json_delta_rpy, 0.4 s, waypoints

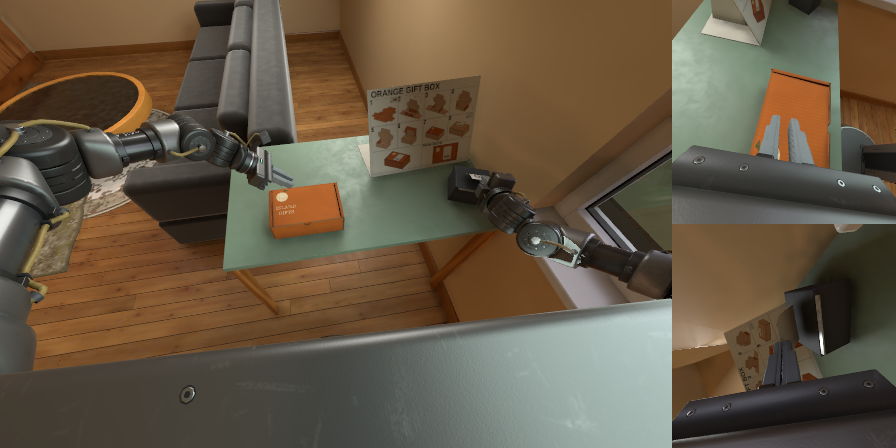R 580 -520 147, 86 -30 -40, -38 13 -91, 0. L 629 85 155, 5 -70 -71, -100 -6 0, 13. Base. Head -6 58. Camera 119 -7 710, 53 -5 -85, -10 -99 0

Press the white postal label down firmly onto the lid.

{"right": {"position": {"x": -0.3, "y": 86.4, "z": 45.2}, "rotation": {"roll": -0.6, "pitch": -3.5, "yaw": 7.1}}, "left": {"position": {"x": 0.0, "y": 0.1, "z": 0.0}}}
